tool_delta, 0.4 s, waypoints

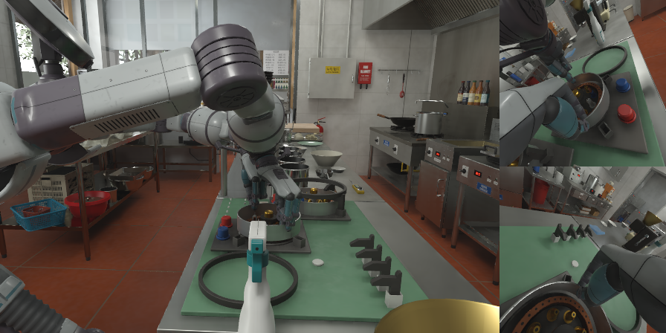R 104 378 924, 1 100 -2, 46 -2 -89, 0, tips 22 47 153, 26 65 154, 9 56 78. L 18 377 1097, 1 100 -2, -47 2 88, 0, tips 22 -49 152, 26 -67 155, 8 -56 78. Camera 466, 0 22 97, 100 -1 0

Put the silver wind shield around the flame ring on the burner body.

R501501504500500501500t501516495i502486494m500500500 L499499503500500500500t501485495i502517493m500500500
